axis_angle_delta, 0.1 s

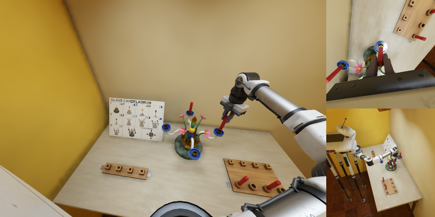R 778 -124 1073, -1 3 -100, -69 -72 -2, 17. Base. Camera 250 32 1484, 73 29 -62, 37 -93 0

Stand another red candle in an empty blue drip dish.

position: -0.1 0.0 -0.2; rotation: 0.53 0.61 -0.59 0.1; gripper: 0.0
base: 0.0 0.0 0.0
